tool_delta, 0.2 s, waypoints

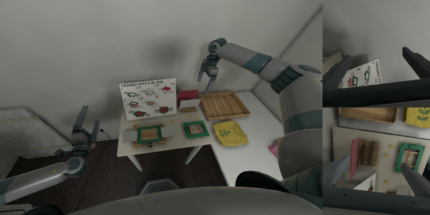R 290 501 601, 0 100 0, 12 0 -99, 128. L -387 506 351, -15 0 99, 0 -100 0, 128. Base. Head -8 51. Camera 857, 0 78 63, 100 0 0

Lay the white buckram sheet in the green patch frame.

R496499541501500501421 L500500500500498501500 B500500500
